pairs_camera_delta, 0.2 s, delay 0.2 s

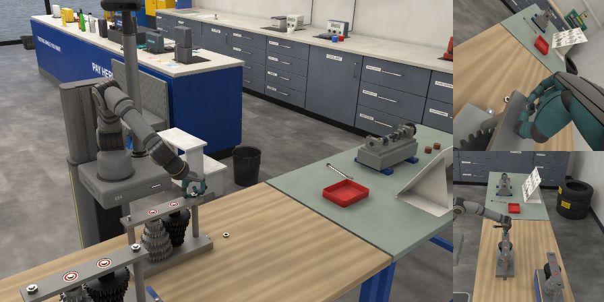R -104 153 1433, 0 91 42, 90 -18 40, 7, tips 14 24 90, 15 52 91, 5 36 58. Base. Camera 1733, 0 -91 -41

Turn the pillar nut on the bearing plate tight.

position x=-2 y=+1 z=+1 rotation rx=-0.2 ry=+47.0 rz=+21.4 grip=-7 thumb thumb_x=+1 thumb_y=+4 thumb_z=-2 index index_x=+1 index_y=-5 index_z=-2 middle middle_x=+1 middle_y=+0 middle_z=-4
